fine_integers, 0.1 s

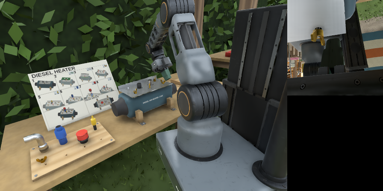R 22 -388 166, -22 53 -82, -92 -38 0, 0. Base. Camera 308 394 429, -17 -90 -40, -97 22 -8
2194,-38779,16587,-22536,15044,7145,0,0,0,0

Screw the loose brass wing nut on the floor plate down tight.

3322,-37217,16580,-22545,15052,7137,16,4,0,3
